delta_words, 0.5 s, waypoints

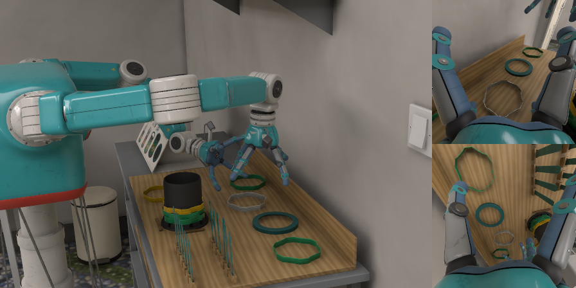R 87 475 1309, -6 100 0, -74 -5 67, 126, tips 0 -75 122, 103 0 102, 0 74 123, -102 0 102. L 36 539 1586, 75 14 -65, -39 -70 -60, 126, tips 0 91 111, 91 0 111, 0 -90 112, -90 0 112. Base. Camera 1492, -1 29 96, 100 4 0

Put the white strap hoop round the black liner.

R right 7 down 6 near 5 ccw 6t500503501i484500512m500499501r515500512 L right 18 down 19 near 10 cw 2t500500500i499500500m500499499r499500500 B500500500
